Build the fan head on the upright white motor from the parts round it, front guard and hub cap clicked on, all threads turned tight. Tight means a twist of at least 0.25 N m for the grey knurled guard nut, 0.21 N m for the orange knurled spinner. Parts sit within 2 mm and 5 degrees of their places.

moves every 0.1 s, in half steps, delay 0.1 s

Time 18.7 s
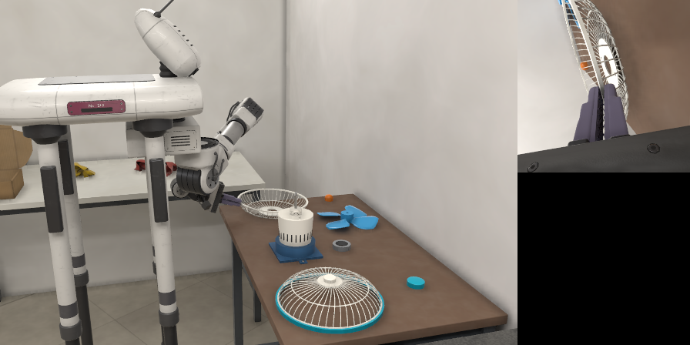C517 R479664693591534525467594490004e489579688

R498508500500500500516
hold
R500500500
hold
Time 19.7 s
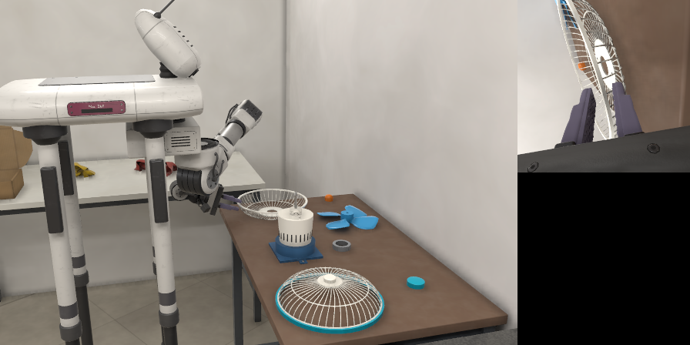C517 R479666693591534525468594490020e488581690

R466468492492498522500
R474464494488498534500
R482460496486498542500e589450417
R488458498486496544500e619488405
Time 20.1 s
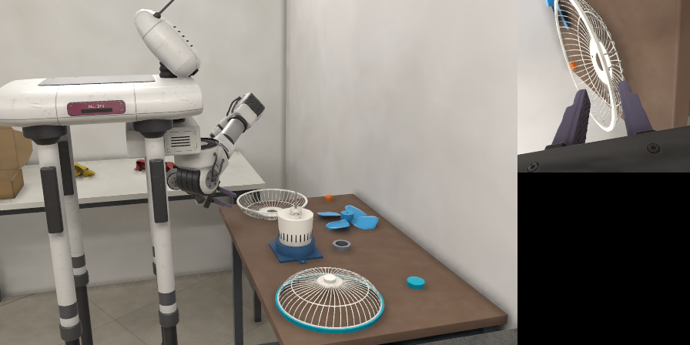C517 R474661691586544524458590486032e491572684

R496458500486496542500e625514401
R502462502488496538500e601512403
R506472502492498530500
R508486504494498522500
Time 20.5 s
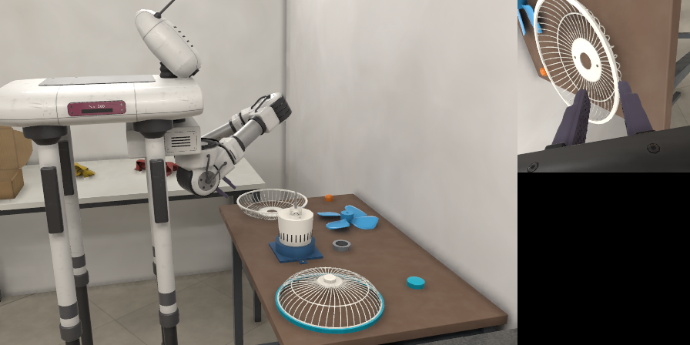C517 R472652691566572520432569476032e514572664

R512500506494498518500
R514510506494498518500
R514524504494496524500
R514534506492496530500
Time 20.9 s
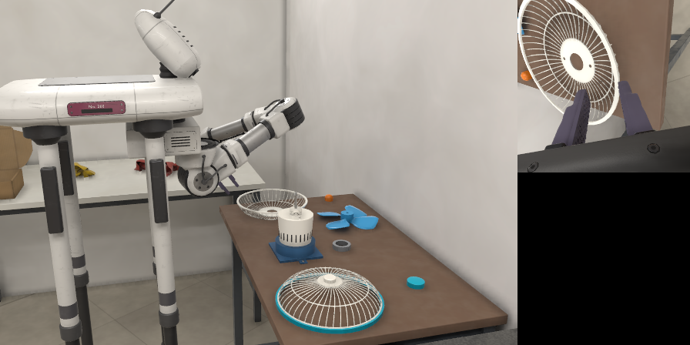C517 R474651692554582517423557472032e523574653

R514540506494496528500
R512538506496498522500
R506526502
R502510500498500504500
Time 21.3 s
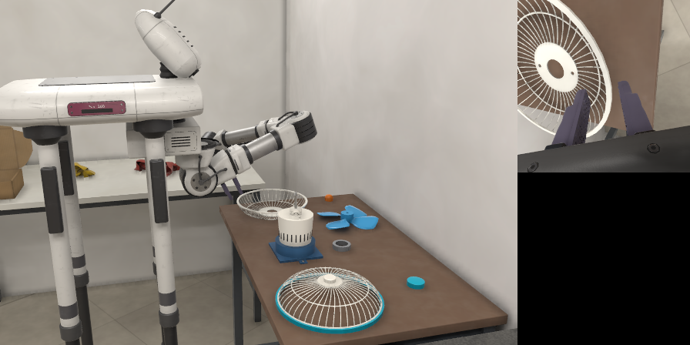C517 R477658693538591514415540467032e532583643

hold
hold
R506514500
R512528500502500498500
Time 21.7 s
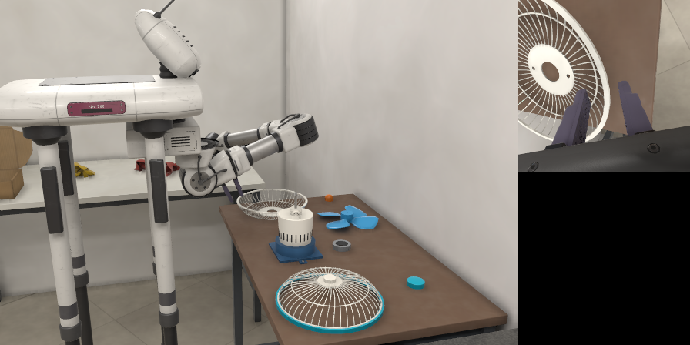C517 R477659693536592513414539467032e533585642

R516540500
R516542502
R514538504
R512528504
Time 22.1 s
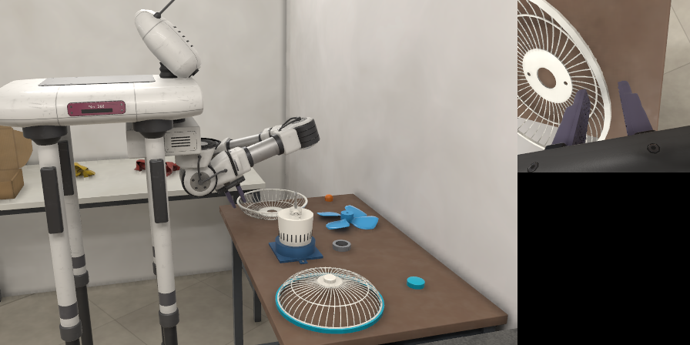C517 R480666693537592514414540467032e534588642

R506514502
hold
R500500500
R500500500500500500468
hold
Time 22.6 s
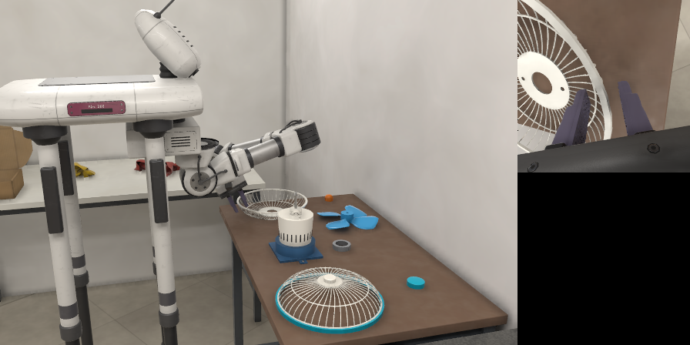C517 R481670694537592514414540467032e534589642

hold
hold
hold
hold
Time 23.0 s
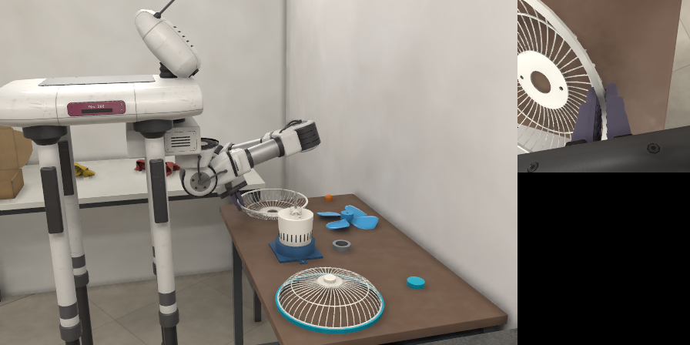C517 R481670694537592514414540467007e534589642

hold
hold
R500478500500504502500
R502452498500508502500
R506432494502516502500e500476474
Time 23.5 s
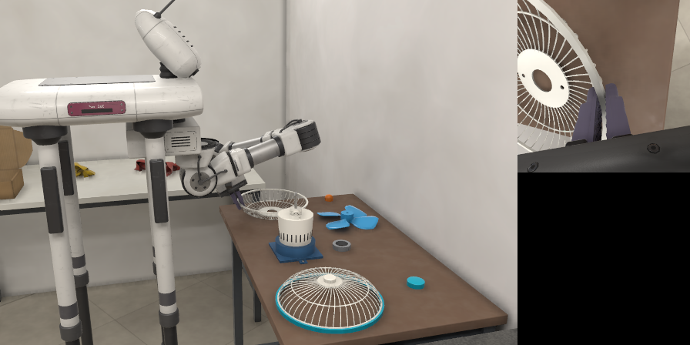C517 R481669694537592513414539468007e534589641

R506426492502520504500e500474470
R506438492500520504500
R506454494500516502500
R502476498
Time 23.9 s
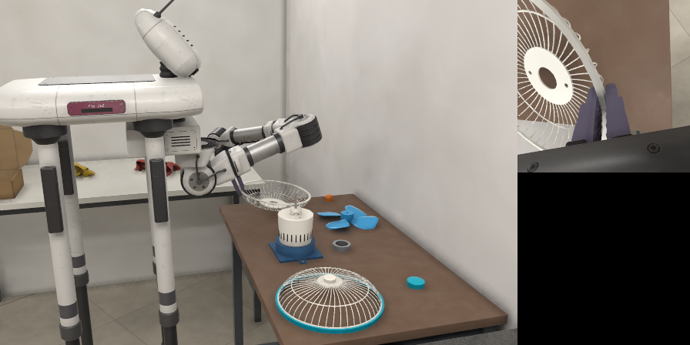C517 R482654692535593509409536480007e535584635

hold
R500500500500500500500
hold
hold
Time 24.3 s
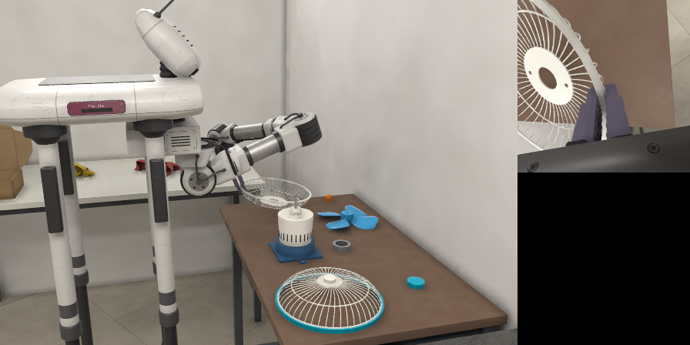C517 R482652692534594508408535482007e534582634

R500498500500500498500
hold
hold
hold
R502476500500504498500
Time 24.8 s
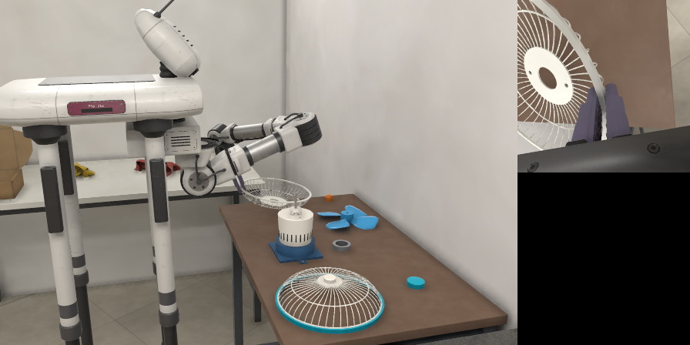C517 R482652692534594508408535482007e534582634

R502450498500508500500
R504432494500518502500
R506428490498526502500
R510430486498532502500
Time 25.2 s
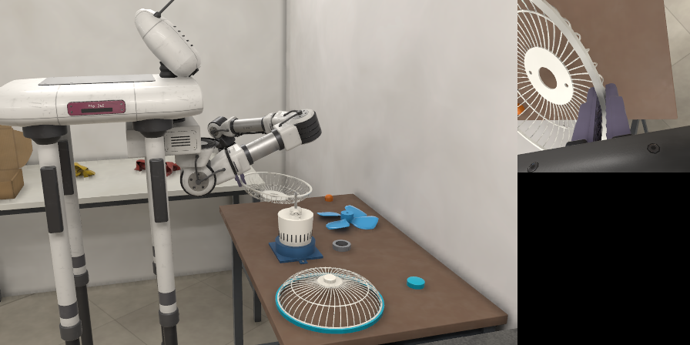C517 R483644691534594506407534488007e534579632

R514434482498534502500
R520440476498534500500
R524444472496534500500
R526448466496534500500
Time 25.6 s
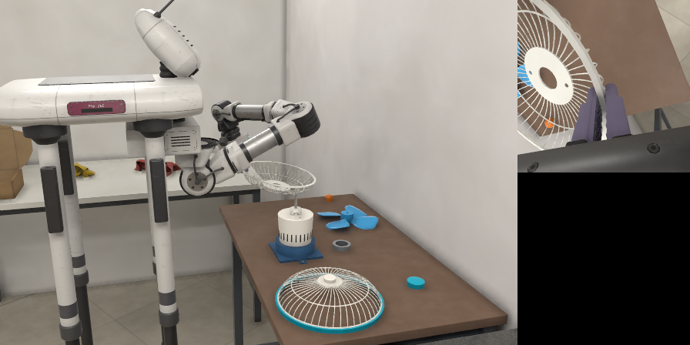C517 R485632688532595498406532507007e532572626

R528452462496534498500
R532456456496534498500
R534460454496534496500
R534464450496534496500
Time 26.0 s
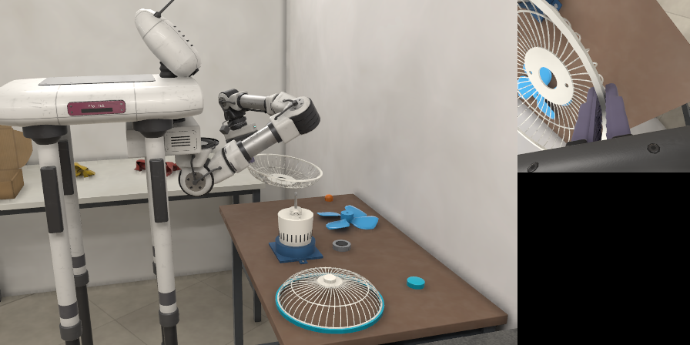C517 R491620680530594486411533532007e530568617

R534470448496534496500
R534474446494534494500
R534478444494534494500
R534482442494534492500
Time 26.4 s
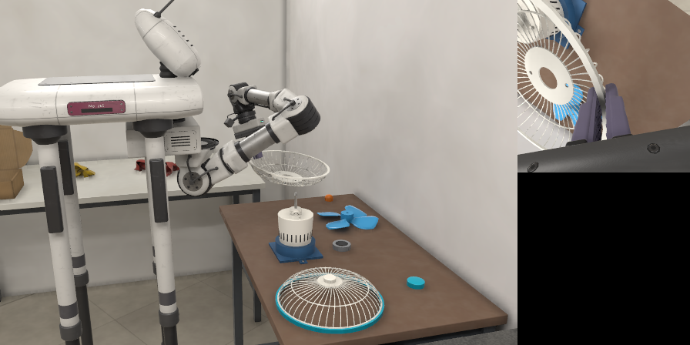C517 R498614670528593477422536552007e528566605

R534488440494534492500
R532494438494534492500e478490442
R530500438494532490500e476492442
R530512436494530490500e480500444
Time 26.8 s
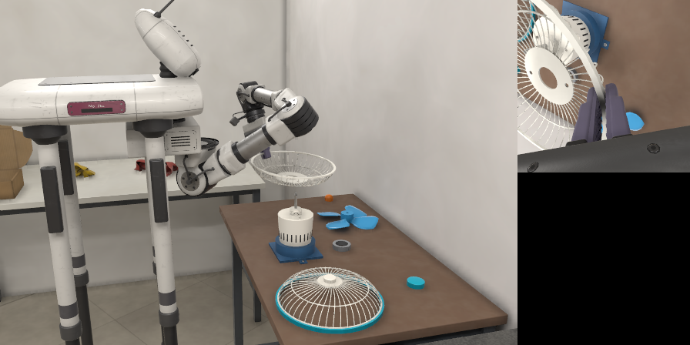C517 R505612658525591467439541567007e525564593

R530526440494524492500e486510448
R522546456494516496500e496516464
R510560478e506520486
R502560494498502498500e512518500
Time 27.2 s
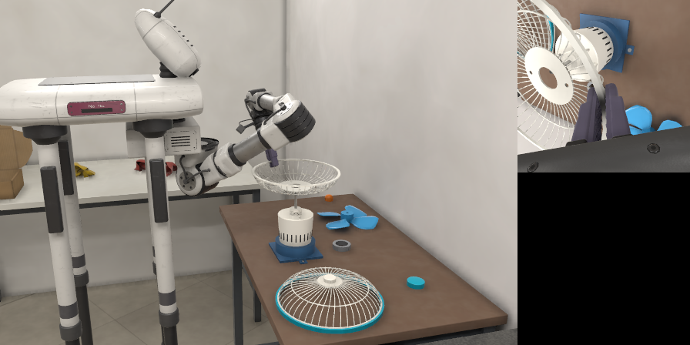C517 R511617646523589460454546576007e522566582

R500550498e512514504
R500530500e506506504
hold
hold
